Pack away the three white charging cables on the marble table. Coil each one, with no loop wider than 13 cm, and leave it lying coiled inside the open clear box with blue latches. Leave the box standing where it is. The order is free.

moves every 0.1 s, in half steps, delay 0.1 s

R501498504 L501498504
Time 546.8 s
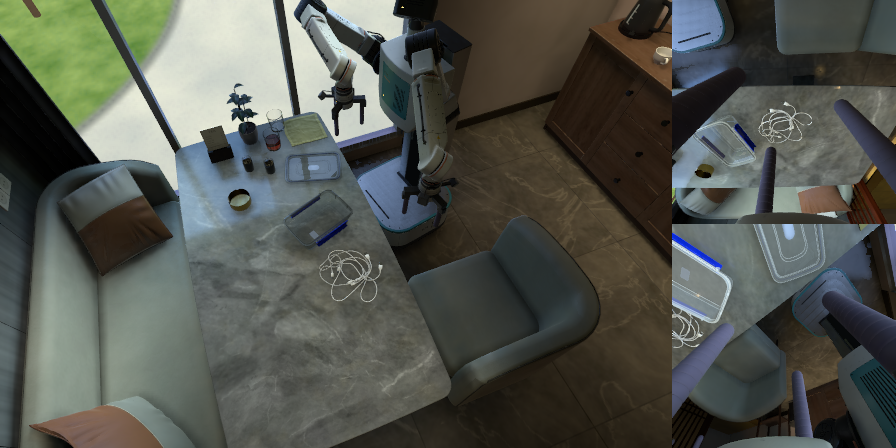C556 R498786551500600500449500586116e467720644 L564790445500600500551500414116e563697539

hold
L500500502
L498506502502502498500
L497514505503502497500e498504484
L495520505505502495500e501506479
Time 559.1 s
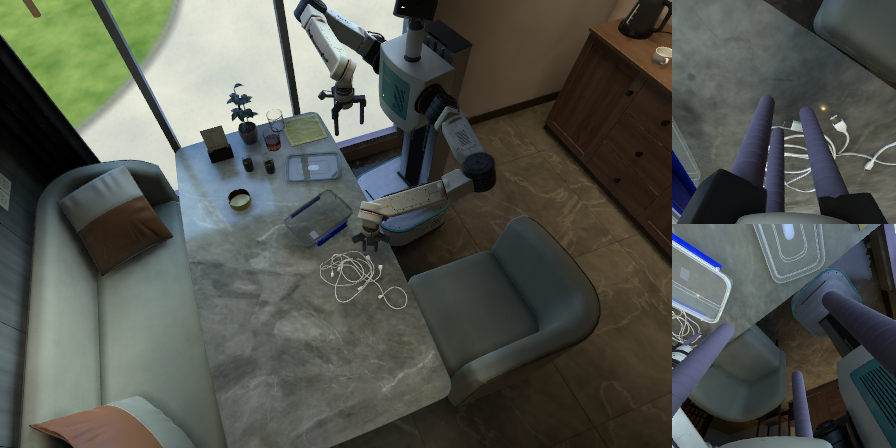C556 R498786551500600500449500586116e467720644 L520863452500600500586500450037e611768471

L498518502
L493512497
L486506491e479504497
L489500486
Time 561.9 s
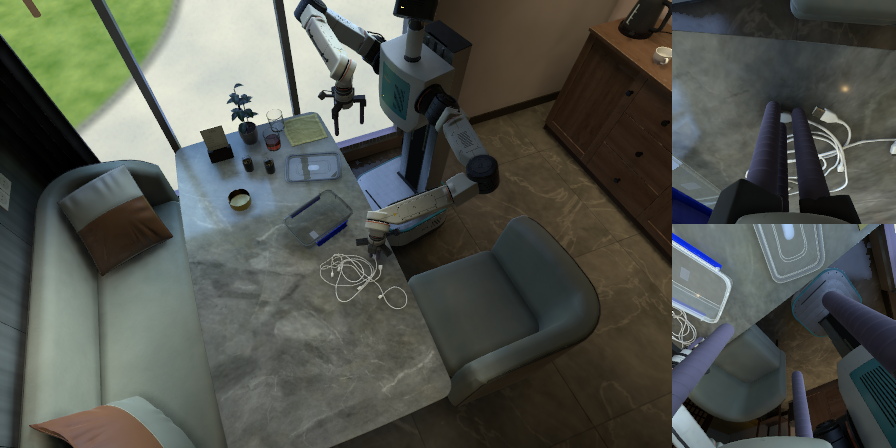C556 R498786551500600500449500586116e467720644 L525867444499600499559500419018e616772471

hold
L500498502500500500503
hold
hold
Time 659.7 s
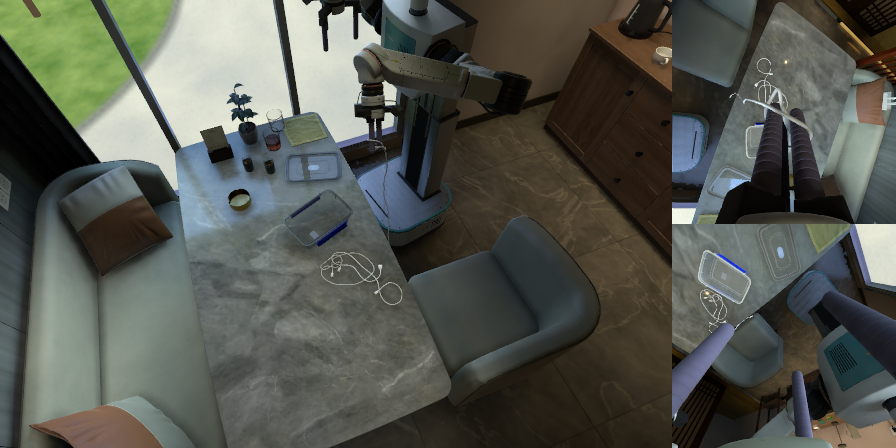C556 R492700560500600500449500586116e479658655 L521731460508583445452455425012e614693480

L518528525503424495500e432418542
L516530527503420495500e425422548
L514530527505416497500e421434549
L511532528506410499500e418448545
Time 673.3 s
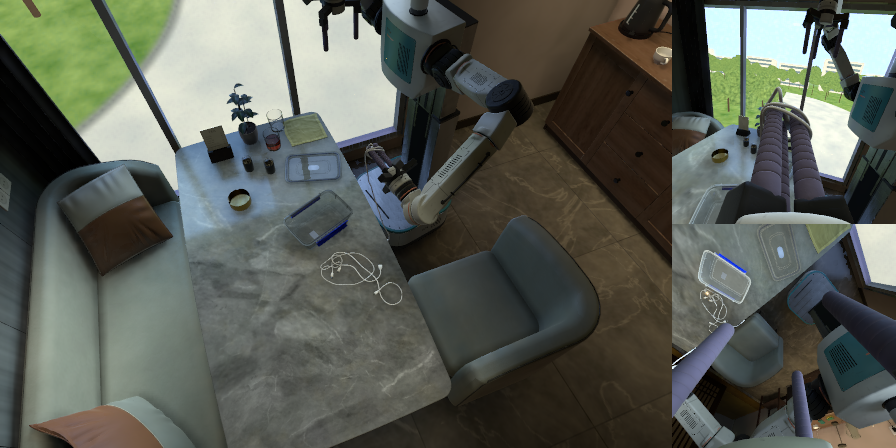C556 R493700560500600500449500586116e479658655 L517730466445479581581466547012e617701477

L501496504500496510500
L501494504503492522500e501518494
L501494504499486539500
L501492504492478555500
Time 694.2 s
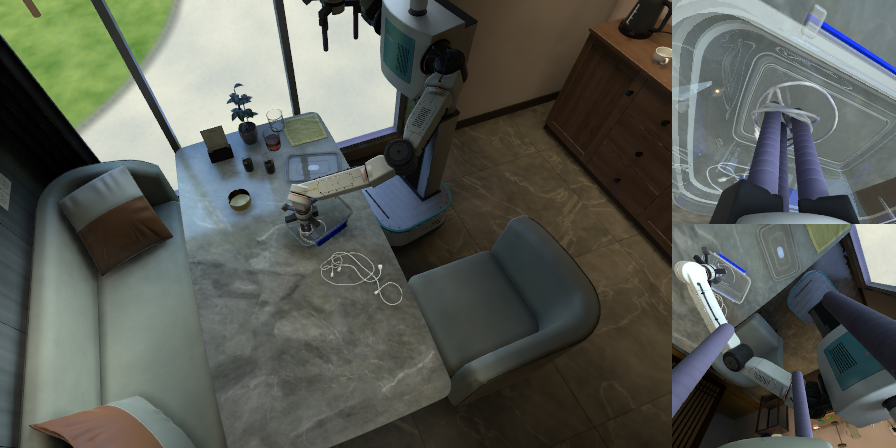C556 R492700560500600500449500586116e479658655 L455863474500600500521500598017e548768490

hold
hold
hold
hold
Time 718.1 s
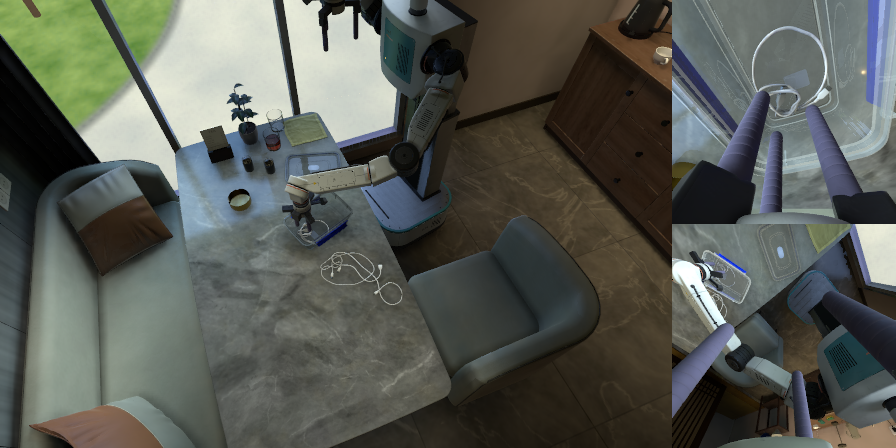C556 R492700560500600500449500586116e479658655 L454853475500600500560500420051e550771489

L500500502500420500500
L503500503500420500500e491502504
L501498504500420500503
L501502504500420500500e491502506
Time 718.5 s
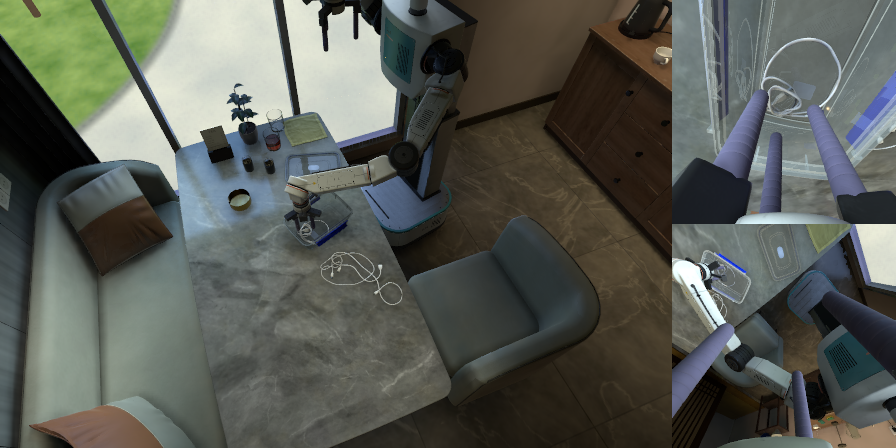C556 R493700560500600500449500586116e479658655 L454853475500600500595500469055e550770489

L500502502500420500500
L501510504500420500500e490504509
L500518502500422500500e489510513
L501524504500446500500
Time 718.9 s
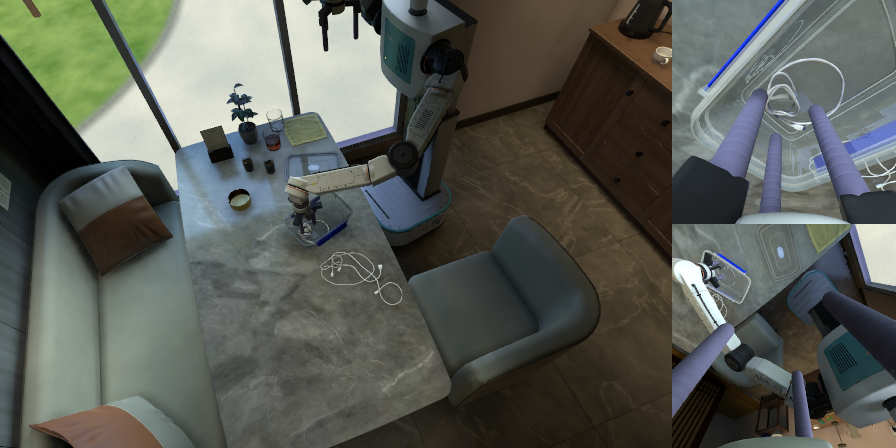C556 R493700560500600500449500586116e479658655 L454855475500600500595500530058e550770490

L500522502500474500500
L502522502
L502522502
L501516504
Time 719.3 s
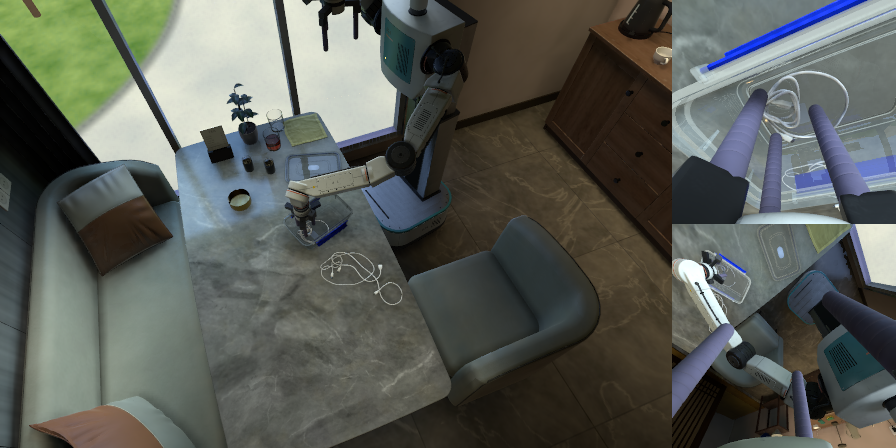C556 R492700560500600500449500586116e479658655 L454860475500600501584499554058e548772492

L501508504
L500504502
hold
hold
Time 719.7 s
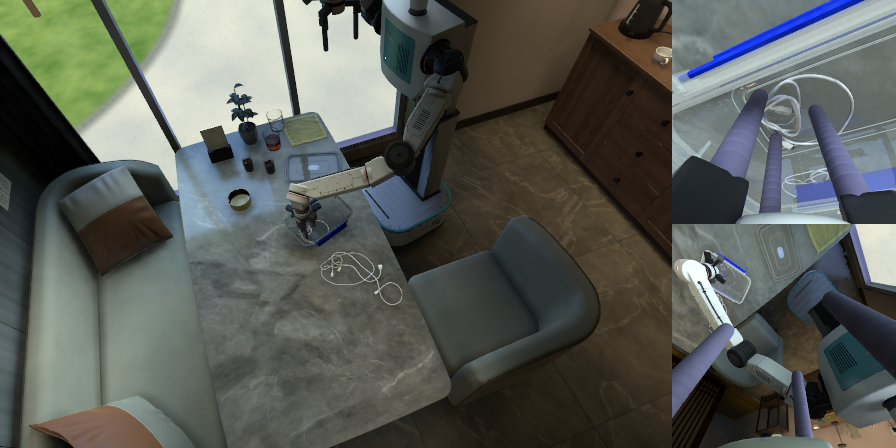C556 R493700560500600500449500586116e479658655 L454864475500600500584499553058e547773493

hold
L502496502498500500495
hold
hold
hold
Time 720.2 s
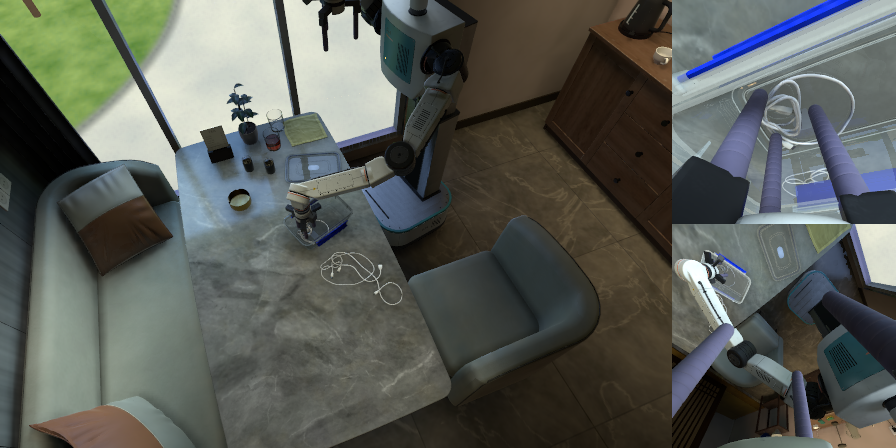C556 R493700560500600500449500586116e479658655 L454864475500600500585500553052e548773492

L501498504500500500485
L501500504
L502500502500502500495
L502498502500508500500
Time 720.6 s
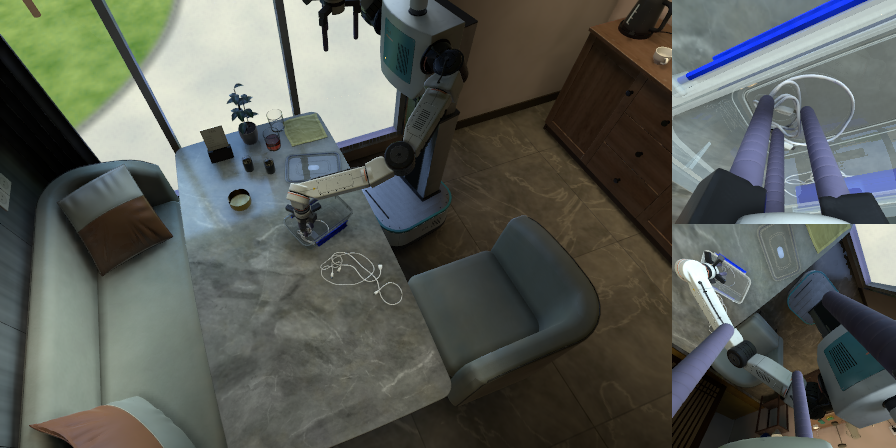C556 R493700560500600500449500586116e479658655 L454864475500600500585500553038e547773493

L504498501500518500500
L505498503500530500500e497508507
L505498503500546500500
L507498503500566500500
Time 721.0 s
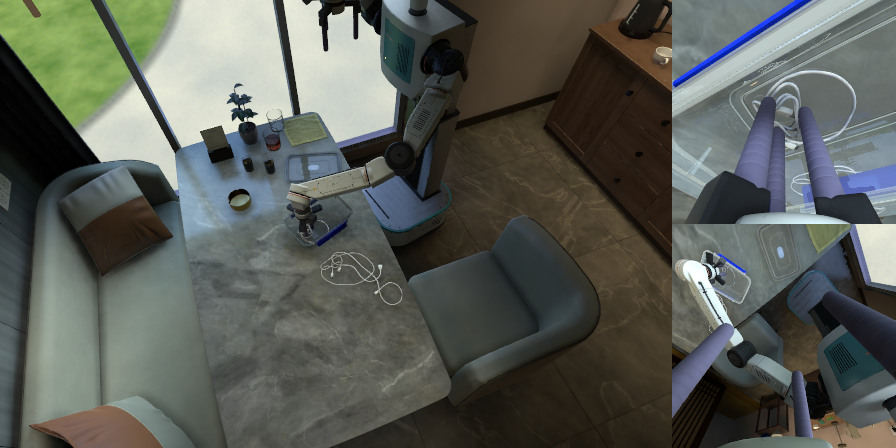C556 R492700560500600500449500586116e479658655 L454864475500600500591500541033e548773493

L508496500500578500500e500504502
L509496502500582500500e501508504
L509498502500582500500e500504502
L506498501500582500500e498500502
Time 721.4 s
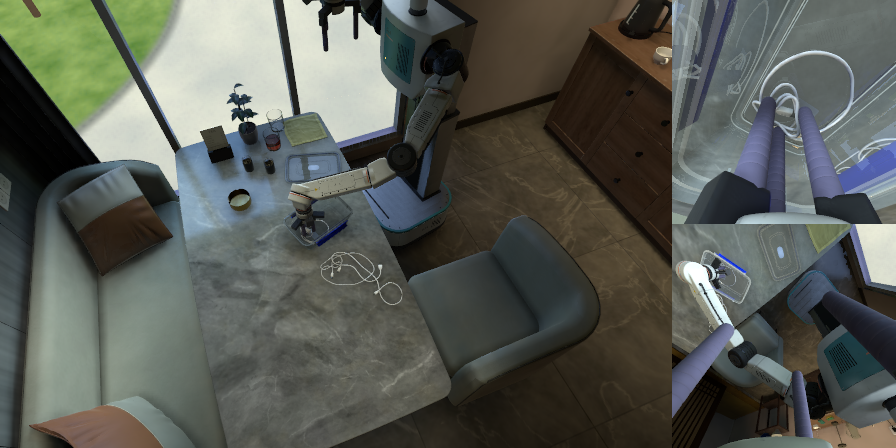C556 R493700560500600500449500586116e479658655 L456864475500600500599500486033e550774492

L506498501500582500500
L507498503500582500500e501504504
L507496503500582500500
L509498502500582500500
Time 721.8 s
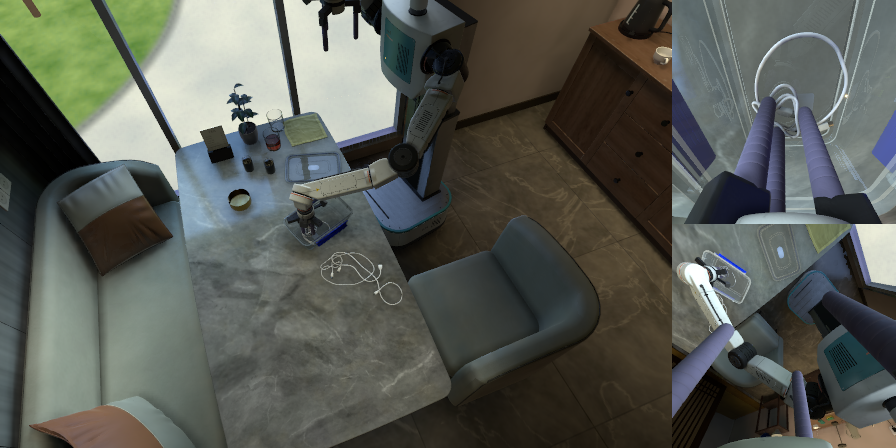C556 R492700560500600500449500586116e479658655 L457864475500600500572500431033e551774491

L507496503498584500500e502504502
L507498503498584500500
L507498503500580500500e500504502
L504496501500578500500
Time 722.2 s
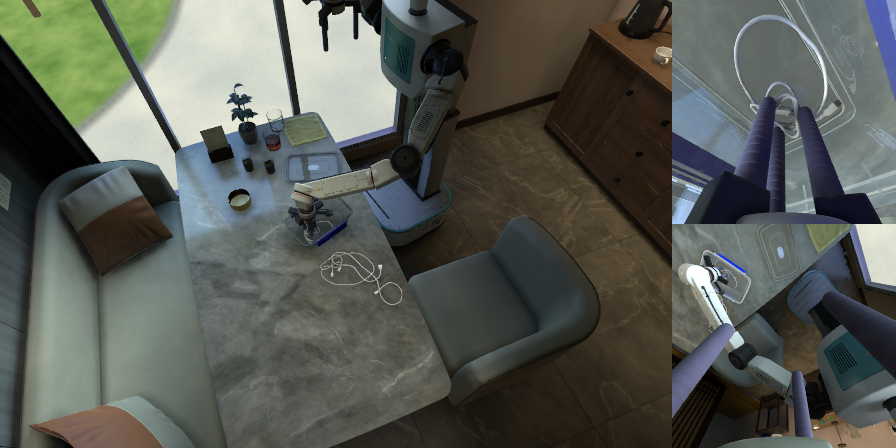C556 R493700560500600500449500586116e479658655 L458864475500600500516500401033e553775490

L502498502500580500500e495504505
L502498502500580500500
L503498503500578500500e495504505
L502496502500578500500
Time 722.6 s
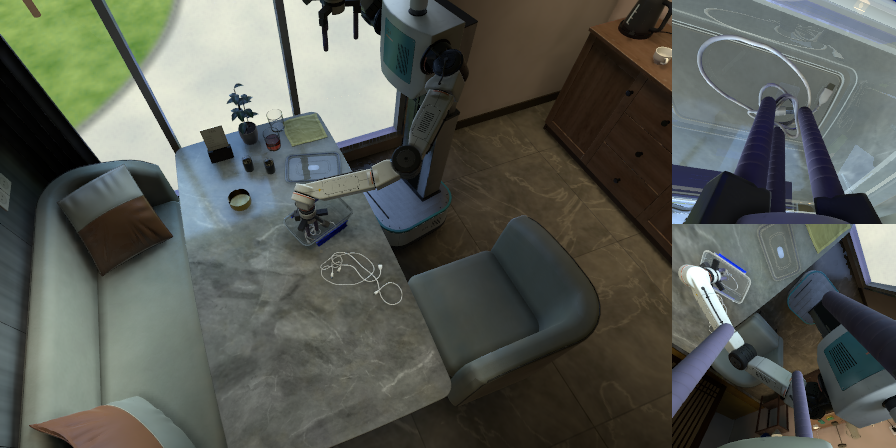C556 R493700560500600500449500586116e479658655 L459864475500600500457500410033e553775490

L502498502500580500500e495502505
L502498502498580500500
L503498503498580500500e495504505
L500496502500578500500
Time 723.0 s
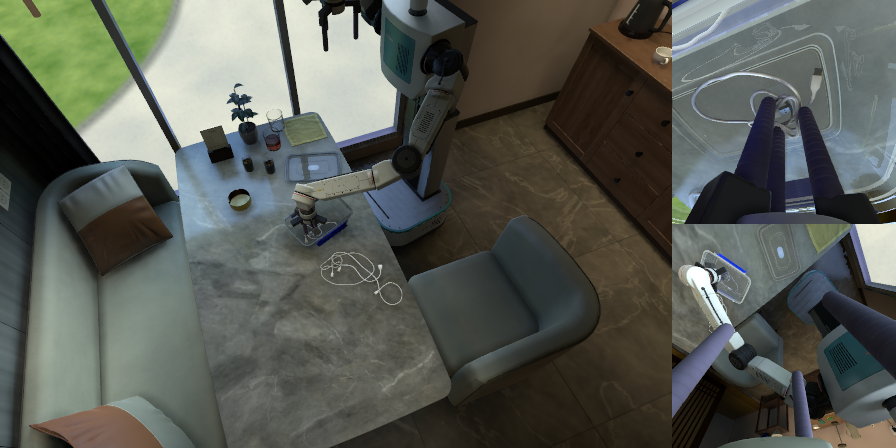C556 R493700560500600500449500586116e479658655 L459864475500600500413500451033e553775490

L503498503500578500500e493504506
L502496502500580500500
L502498502500580500500e495504505
L500496500500578500500
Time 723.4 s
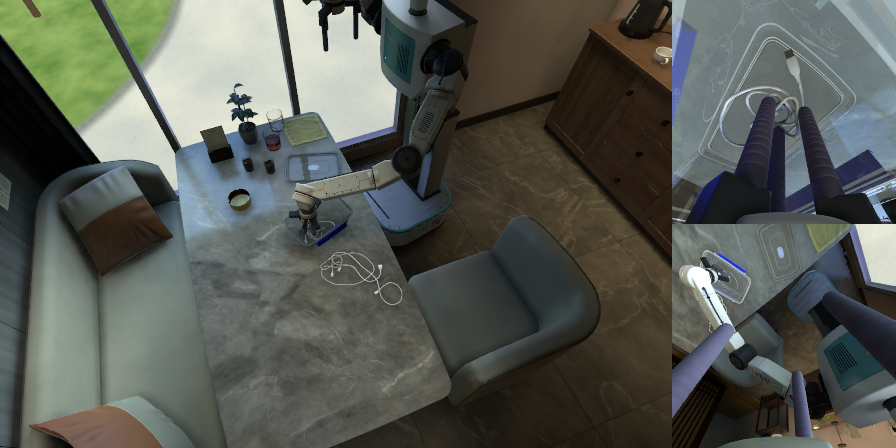C556 R493700560500600500449500586116e479658655 L459864475500600500400500509033e554775490

L503498503500578500500e495502505
L500494502498580502500
L503498503500580500500e495504505
L500496502500578500500
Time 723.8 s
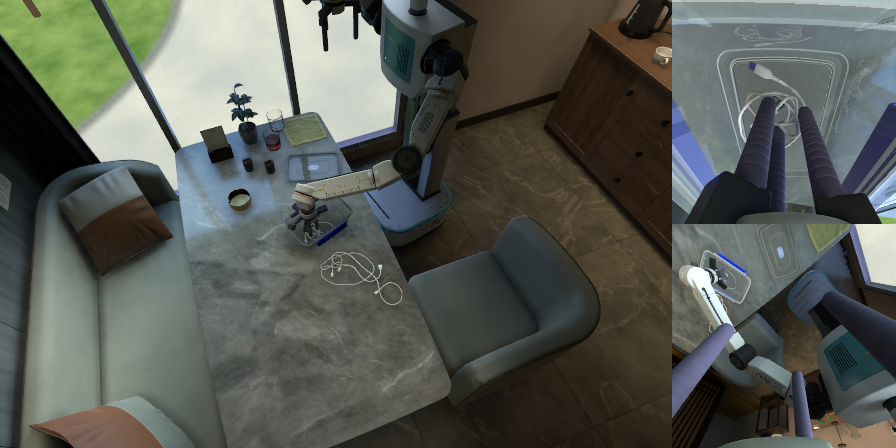C556 R492700560500600500449500586116e479658655 L459864475500600500424500565033e554775490

L501498504500580500500e493502506
L502496502498580500500
L503498503500564500500e493504506
L500496502500544500500
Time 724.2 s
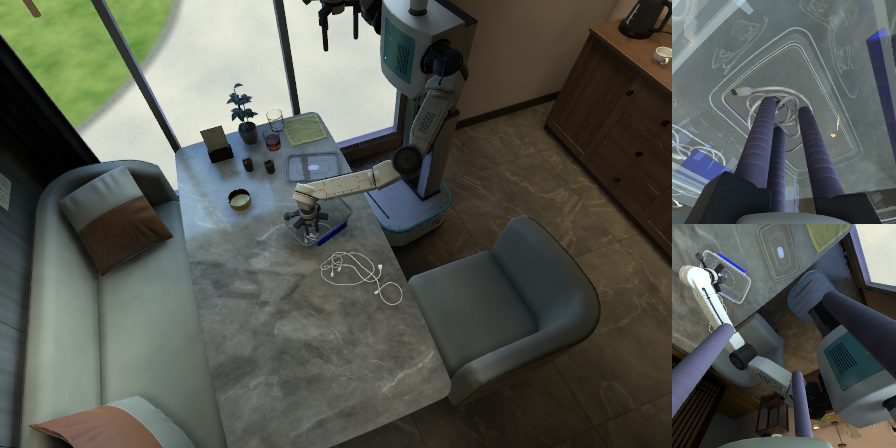C556 R492700560500600500449500586116e479658655 L460864475500600500475500597033e554776490

L500498502500524500500
hold
hold
L501496504500500500503
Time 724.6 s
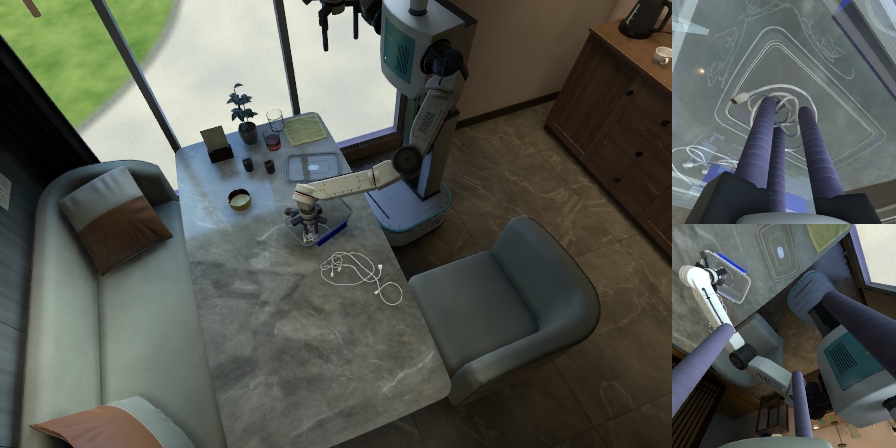C556 R493700560500600500449500586116e479658655 L460864475500600500496500600033e554776490

hold
L500496502500500500507
hold
L500494502
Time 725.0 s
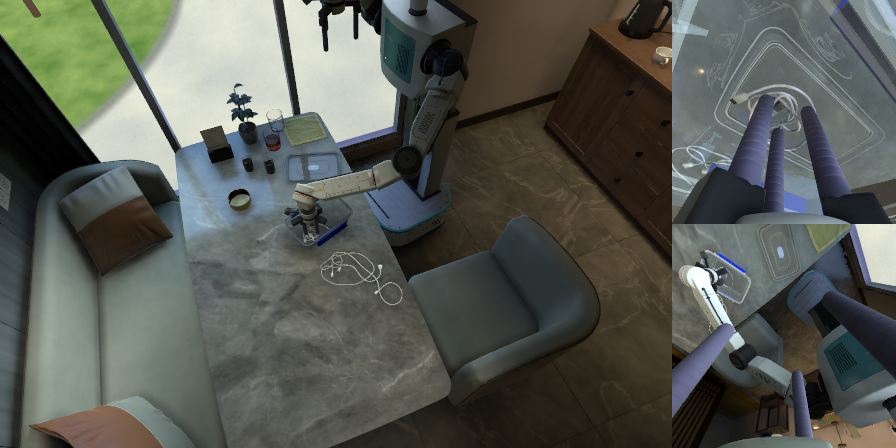C556 R493700560500600500449500586116e479658655 L460864475500600500496500600040e554776490

L502490502498498500500
L502484502
L501480504500496500500
L501476504500494500503
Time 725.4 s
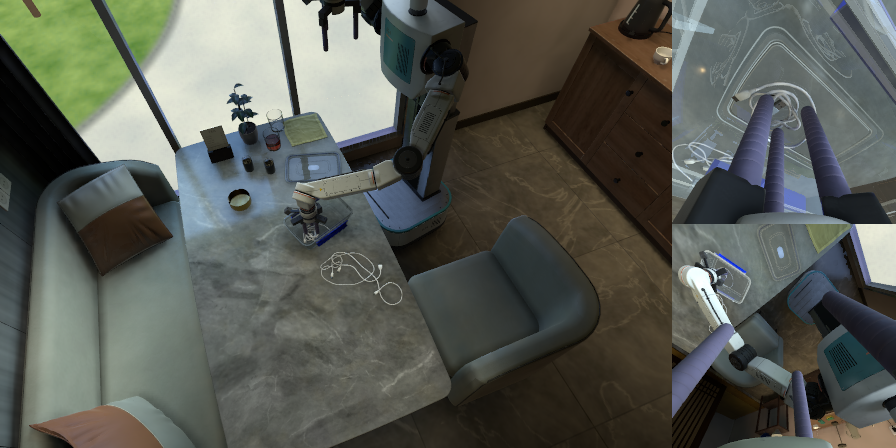C556 R492700560500600500449500586116e479658655 L460862475500600500495500600040e555775489

L502474502500494500500
L502470502500492500500e500496498
L500458502500480500500e499492496
L501442504500466500500e500482490
